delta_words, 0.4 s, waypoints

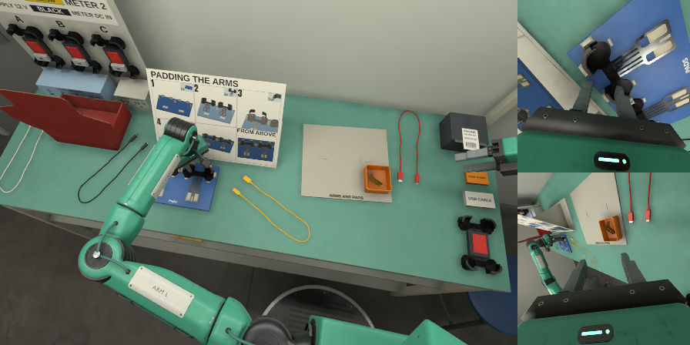R 543 770 353, -70 70 15, 69 71 -14, 59. L -228 965 442, -1 100 -1, -81 -1 -58, 39. Base. Camera 996, -1 92 39, 100 1 0

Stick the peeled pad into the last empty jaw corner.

R right 0 tipaway 0 L right 1 near 1 tipaway 0 close 1
